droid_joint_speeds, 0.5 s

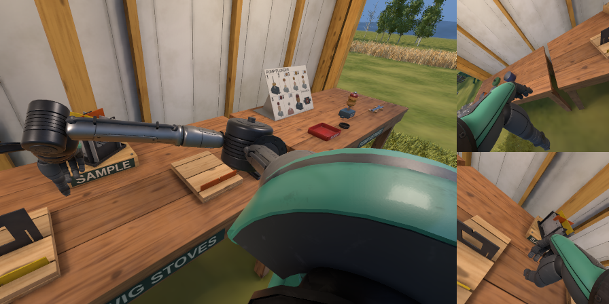R joints 74 50 -66 107 42 -86 68, 569 -208 160, 6 -1 -100, 95 -31 6, 24, tips 15 27 125, 21 67 126, 4 66 125, -13 66 122, -28 69 109. L joints 1 72 52 118 82 -105 14, 360 444 342, 0 0 -100, -100 -1 0, 96, tips 15 12 123, 21 -106 124, 4 -106 125, -13 -107 122, -28 -104 102. Torso joints 280. Base. Head -59 30. Camera 86 -78 506, 40 -74 -54, -85 -52 8

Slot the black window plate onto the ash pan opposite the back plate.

[0.19, -0.81, -0.18, -0.65, -0.16, -0.14, 0.15, 0.75, 0.000, 0.000, 0.000, 0.000, 0.000, 0.000, 0.000, 0.000, 0.000, 0.000, 0.000, 0.000, 0.000, 0.000, 0.000, 0.00, 0.00, 0.00, 0.00, 0.00, 0.00, 0.00, 0.00, 0.000, 0.000, 0.000, 0.000, 0.000, 0.000, 0.000, 0.000, 0.000, 0.000, 0.000, 0.000, 0.000, 0.000, 0.000, 0.001, 0.000, 0.000, 0.000, 0.00, 0.00]
